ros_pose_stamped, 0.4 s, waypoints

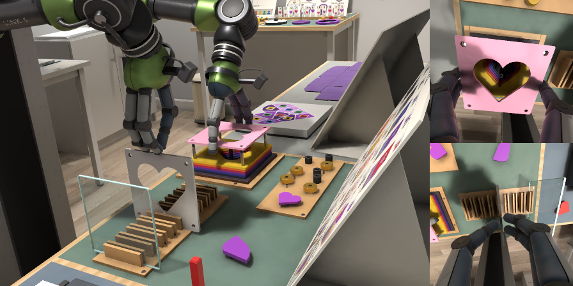R 408 -80 155, 0 -7 -100, -1 -100 7, 7, tips 0 -12 146, 12 12 147, -12 11 146. L 399 173 76, -1 2 -100, 1 -100 -2, 125, tips 0 72 145, 12 -71 146, -12 -71 147. Base. Camera 850 -637 414, -48 80 -36, 87 49 -8
right_pose: {position: {x: 0.4083, y: -0.0804, z: 0.1551}, orientation: {x: 0.999, y: -0.003, z: 0.000, w: 0.034}}
right_gripper: {position: 0.0069}
right_thumb: {thumb_x: 0.0000, thumb_y: -0.0124, thumb_z: 0.1457}
right_index: {index_x: 0.0115, index_y: 0.0120, index_z: 0.1470}
right_middle: {middle_x: -0.0115, middle_y: 0.0111, middle_z: 0.1463}
left_pose: {position: {x: 0.3995, y: 0.1729, z: 0.0758}, orientation: {x: -1.000, y: -0.004, z: 0.006, w: 0.008}}
left_gripper: {position: 0.1254}
left_thumb: {thumb_x: 0.0000, thumb_y: 0.0716, thumb_z: 0.1454}
left_index: {index_x: 0.0115, index_y: -0.0708, index_z: 0.1464}
left_middle: {middle_x: -0.0115, middle_y: -0.0711, middle_z: 0.1465}
base: {forward: 0.0000, left: 0.0000, turn_left: 0.000}

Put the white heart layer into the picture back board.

right_pose: {position: {x: 0.4078, y: -0.0806, z: 0.1373}, orientation: {x: 0.999, y: -0.003, z: 0.001, w: 0.033}}
right_gripper: {position: 0.0063}
right_index: {index_x: 0.0115, index_y: 0.0115, index_z: 0.1465}
right_middle: {middle_x: -0.0115, middle_y: 0.0107, middle_z: 0.1462}
left_pose: {position: {x: 0.3994, y: 0.1723, z: 0.0604}, orientation: {x: -1.000, y: -0.004, z: 0.005, w: 0.008}}
left_gripper: {position: 0.1105}
left_thumb: {thumb_x: 0.0000, thumb_y: 0.0359, thumb_z: 0.1509}
left_index: {index_x: 0.0115, index_y: -0.0420, index_z: 0.1514}
left_middle: {middle_x: -0.0115, middle_y: -0.0428, middle_z: 0.1521}
base: {forward: -0.0002, left: 0.0002, turn_left: 0.000}
